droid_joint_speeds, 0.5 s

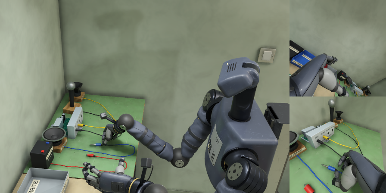R joints 20 -1 7 108 152 95 -102, 571 -328 23, 45 16 -88, 10 -99 -12, 10, tips 17 29 106, 17 65 108, 6 44 74, -10 40 66, -21 39 59. L joints 36 13 18 126 57 -90 70, 525 189 352, 27 -95 -18, -96 -28 0, 96, tips 15 12 123, 21 -106 124, 4 -106 125, -13 -107 122, -28 -104 102. Torso joints 679. Base. Camera 461 1052 1128, -5 -85 -52, -100 3 5

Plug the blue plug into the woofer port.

[0.04, 0.04, -0.10, -0.19, -0.03, -0.04, 0.21, 0.90, 0.000, 0.000, 0.000, 0.000, 0.000, 0.000, 0.000, 0.000, 0.000, 0.000, 0.000, 0.000, 0.000, 0.000, 0.000, 0.00, 0.00, 0.00, 0.00, 0.00, 0.00, 0.00, 0.00, 0.000, 0.000, 0.000, 0.000, 0.000, 0.000, 0.000, 0.000, 0.000, 0.000, 0.000, 0.000, 0.000, 0.000, 0.000, -0.001, 0.000, 0.000, 0.000]
